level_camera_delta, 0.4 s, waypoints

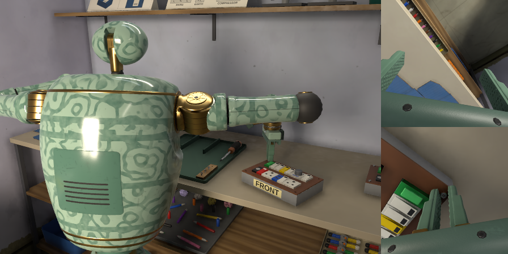R 304 536 1229, 0 100 0, -1 0 100, 13. L -506 470 1371, 0 100 -1, -98 0 -19, 110. Base. Camera 595, -1 31 95, 100 2 0

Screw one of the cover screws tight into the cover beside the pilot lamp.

R500499500500396500500 L500500500 B500500500
